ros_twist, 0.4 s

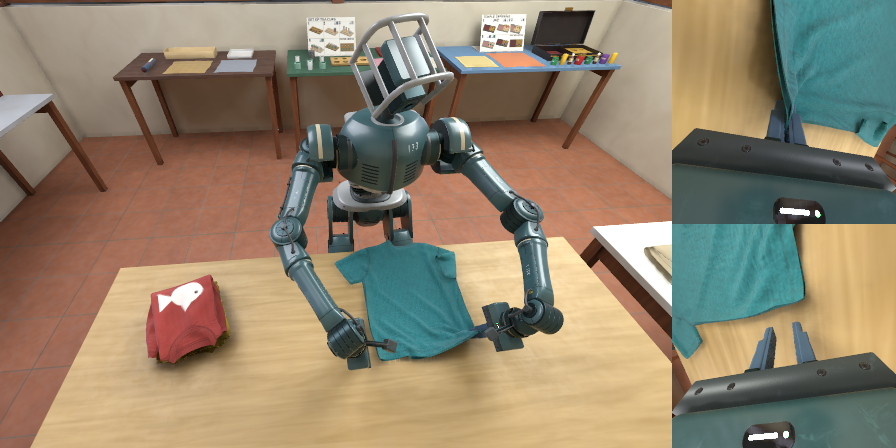R 557 -146 35, -29 31 -91, 95 1 -31, 24. L 555 165 33, -30 -31 -90, -95 -1 32, 3. Base. Camera 908 -269 842, -71 9 -70, 12 99 1

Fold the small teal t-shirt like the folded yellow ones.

right_twist: {linear: {x: -0.008, y: -0.008, z: 0.087}, angular: {x: 0.00, y: -0.22, z: 0.00}}
right_gripper: {position: 0.032}
left_twist: {linear: {x: 0.000, y: 0.000, z: 0.000}, angular: {x: 0.00, y: 0.00, z: 0.00}}
left_gripper: {position: 0.000}
cmd_vel: {linear: {x: 0.000, y: 0.000}, angular: {z: 0.000}}
